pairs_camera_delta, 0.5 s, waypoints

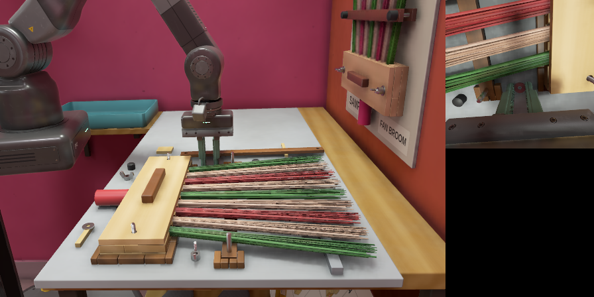R -29 36 850, 4 94 34, -100 2 5, 18. Base. Camera 349, -4 -94 -34

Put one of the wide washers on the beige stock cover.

position x=-3 y=-27 z=-11 rotation rx=+0.0 ry=+0.1 rz=-0.1 grip=-17 | base forward=+0 left=+0 turn_left=+0.0
